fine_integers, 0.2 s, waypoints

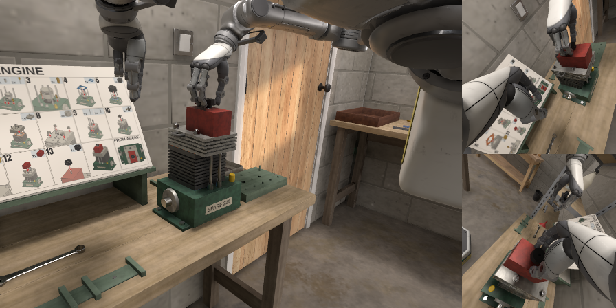R 614 -29 322, 1 -1 -100, 0 100 -1, 42, tips 14 22 134, 26 80 136, 7 80 136, -11 43 71. L 595 194 351, 0 -1 -100, -82 58 0, 11, tips 15 -31 134, 17 -70 136, 7 -47 80, -11 -44 71. Base. Camera 42 511 422, 64 -71 -29, -73 -68 6
61391,-2938,32153,-44,31330,-149,4164,1391,2217,13403,2563,7976,13551,723,8025,13586,-1082,4326,7084,59452,19385,35105,14430,-27876,75,1149,1533,-3089,13409,1675,-7042,13597,695,-4673,8030,-1058,-4357,7107,0,0,0

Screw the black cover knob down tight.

61379,-2724,32242,-7178,30589,15,4007,1381,2312,13402,2532,7795,13552,723,7827,13534,-1083,4325,7106,59488,19403,35112,14425,-27874,68,1173,1481,-3082,13407,1666,-7021,13595,690,-4680,8047,-1060,-4392,7146,2,-14,1
